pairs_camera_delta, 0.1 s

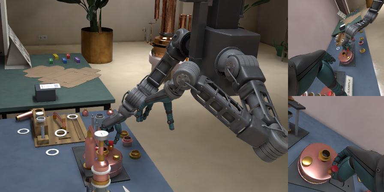R -145 199 1590, -5 94 35, -99 1 -15, 17, tips 14 30 124, 25 62 125, 6 61 125, -11 43 56. L 45 89 1259, -5 94 35, 81 24 -53, 96, tips 15 12 123, 21 -106 124, 4 -106 125, -13 -107 122. Base. Camera 851, 5 -94 -35

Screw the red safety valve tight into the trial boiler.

R: position x=+1 y=+1 z=-2 rotation rx=-0.5 ry=+10.3 rz=+3.8 grip=-14 thumb thumb_x=+1 thumb_y=+3 thumb_z=+0 index index_x=+0 index_y=-2 index_z=+0 middle middle_x=+0 middle_y=-1 middle_z=+0 ring ring_x=+0 ring_y=+0 ring_z=+0 | L: position x=+0 y=+0 z=+0 rotation rx=+0.0 ry=+0.0 rz=+0.0 | base forward=+0 left=+0 turn_left=+0.0
